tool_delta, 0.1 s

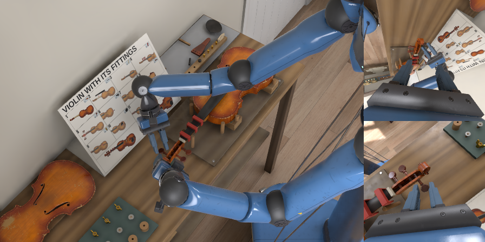R -99 1465 910, 22 83 -51, -92 0 -40, 26. L -64 1317 756, -10 67 74, -82 -47 32, 62. Base. Camera 2378, -2 82 57, 100 2 0

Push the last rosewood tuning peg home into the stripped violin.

R500494468498499493506 L500500500 B500500500
